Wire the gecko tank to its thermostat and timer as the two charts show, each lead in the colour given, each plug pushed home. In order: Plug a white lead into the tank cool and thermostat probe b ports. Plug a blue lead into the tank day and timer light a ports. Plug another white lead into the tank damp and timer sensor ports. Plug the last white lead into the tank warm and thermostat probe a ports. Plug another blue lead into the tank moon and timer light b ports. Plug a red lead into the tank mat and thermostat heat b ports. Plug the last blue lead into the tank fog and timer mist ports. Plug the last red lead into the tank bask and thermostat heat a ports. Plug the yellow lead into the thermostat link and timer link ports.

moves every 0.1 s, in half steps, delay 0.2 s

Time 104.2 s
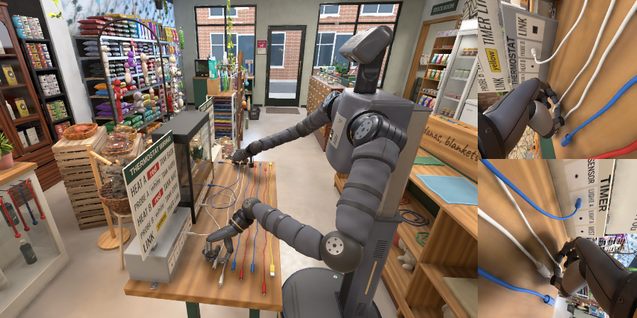C524 R502660586509578561401499517001t517535606i519558607m507544570r491540562l479539556e593603585 L480660393489578439598501483000t517464605i519442607m507457570r490460563l479461556e560608357

R500496500m500500497r499500497l500501498 L502498500m500500497r500500497l500500498
R500486496 L502488504
R496470486t503517489i503483489m500500497r500501498l500501498 L503472512t502483489i503517489m500500497r500499497l500499498
R497460476500498500500t502513492i502487492m500500497r500501498l500501498 L505462524500502500500t502487492i502513492m500500497l500499498e484490502
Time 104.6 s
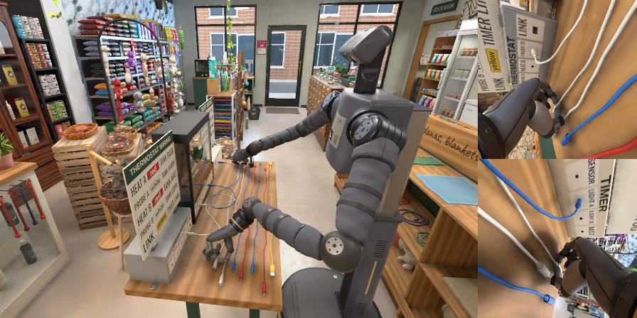C524 R502659586510578561401500517001t517535606i519558608m507544567r490540559l479540553e593603585 L480659394489578439598500483000t517464606i519442608m506457567r490460560l479461554e560608357

R496462468500488500500t502509495i501491495r500501498 L507464545500510500500t501492495i501509495r500499497l500499498
R496472464500478500500t502508496m500501498r500501498l500501498 L509472565500518500500m500499498
R496482468502470500500 L511480581498526498500t501492496r499499499l500499499
R499488474502466500500r500502499 L510486587498530500500r499498499
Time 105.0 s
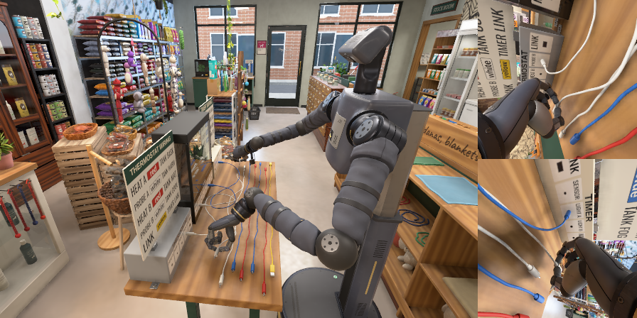C524 R501652580506578562401499510000t517535606i520558608m507544564r490541556l478541551e592602586 L481652401486578440597500477000t517464606i519442608m506457564r491459557l479460552e558607358

R499492476500464500500 L510490589500532500500
R500494478500464500500 L510492587500534500500
R500494478500464500500 L510494585500534500500e483504524
R500494480500464500500 L509496581500534500500e481502524
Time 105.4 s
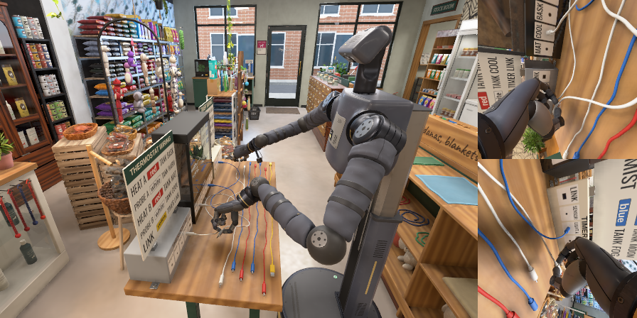C524 R500649574490578562401500484001t518535606i518557608m507545563r490543555l478542550e596597589 L483649421472578444590500456001t517465606i518442608m506456563r490458556l478459551e554610364

R500494480500464500500 L509496581500534500500e483502524
R500494482500464500500t501511494i502490494l500500501 L511496583500534500500m500499500l500499500e483504526
R496494482500464502500t501510494 L509494583500534500500e481502528
R496496480500464500500t501512493i502489493 L507494582502534500500e479500529
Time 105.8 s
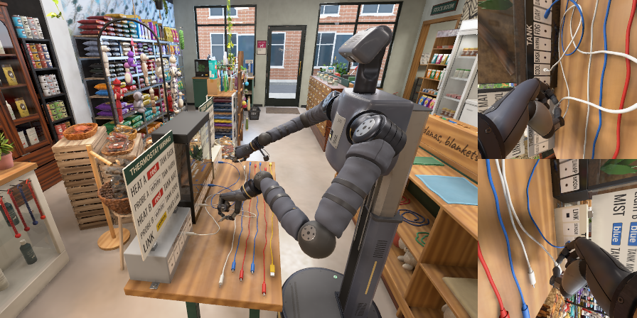C524 R499647569471577557411500455001t518535606i518557608m507545563r490543555l478542550e600590594 L485648442457577453573499431001t517465606i518442608m506456563r490457556l478459551e549611372

R494494483500464500500t501514492i503487492 L503494582502534500500
R492494483500464500500t501516490i503485490 L501494582500534500500t502490495i502509495
R490492483500464500500t502518489i504484489 L499492583500534502500i502511495
R486492481500464500500t502520487i504482488 L499492583500534500500t502487493i503512493
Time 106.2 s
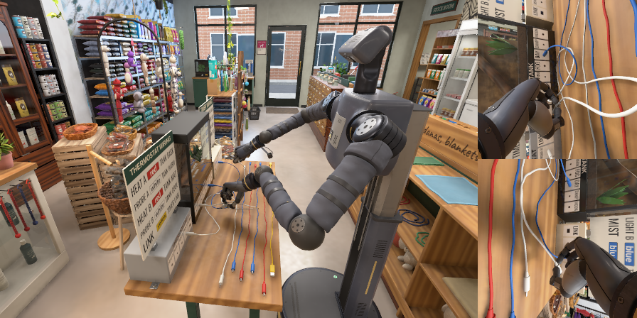C524 R497646565458577548425500434001t518535606i518557608m507545563r490543555l478542551e601585596 L486647459447577464555499417001t517465606i518442608m506455563r490457556l478458551e545611377

R484490484500464500500 L495490583502534500500t502485492i503514492
R482490484500464500500t502521486i504481487 L491490582502534500500t502483491i502515490
R480490484500468500500t502521487 L490492574502532500500t503483490i498516489e468478538
R480490486498470500500 L489490568502528500500t504480487i504520485e470476536
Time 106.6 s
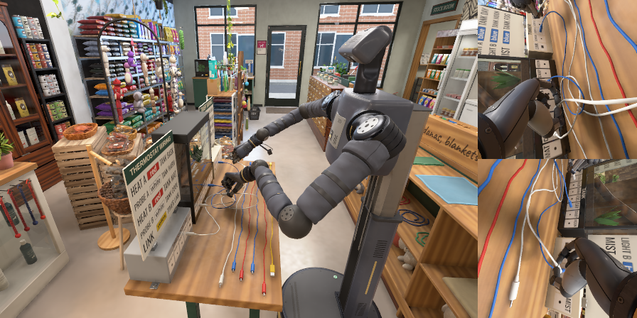C524 R494645560446577535445500416001t518535606i519557608m507545563r490543555l478542551e598579598 L484645478439577479532499405000t517464606i522443608m506455563r490457556l478458551e539610386

R479490488500472500500t502518489i503484489 L487490564500526500500e472476537
R475488491500474500500t501514492i502487492 L483488566500526500500i504519486e472474539
R474490487500472500500t501510494i502490494m500500499l501500499 L481488567502526500500e472470541
R474488487500472500500 L481488563502526500500
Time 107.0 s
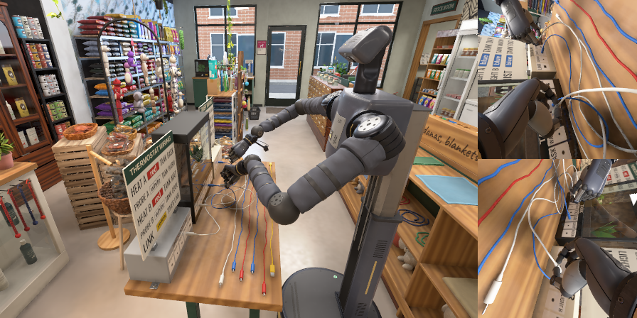C524 R488642557439577521467500405001t518535607i519557608m507545563r490543555l478542551e591573598 L481642496436577494508499400001t517465607i518443608m506455563r490457556l478458551e531603397

R474488487498474500500l501500500 L480490557500524500500
R479490490498480500500 L485490542502516500500
R487494493500488500500 L491494525502510500500
R494496497 L495496511500506500500t502481487
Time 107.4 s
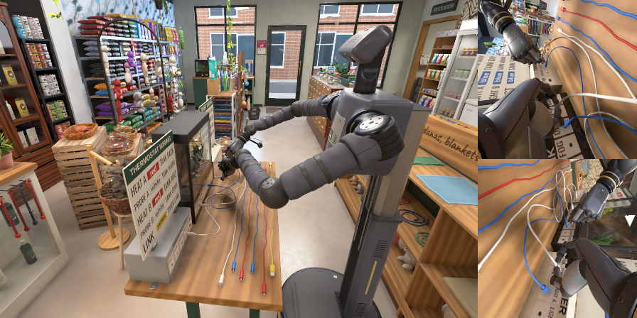C524 R483640554436577510484499401001t518535606i521557608m507545562r490543555l478542550e587576596 L477640508436577504493499400001t517465607i519443609m506455563r490457556l478458551e527598405

R498498498500498502500 L498496504t502485490i503515490m500500499r500499499
R500500500 Lt501490493i501511493m500500498l500500499
Lt502491495i502510494m500500499
hold
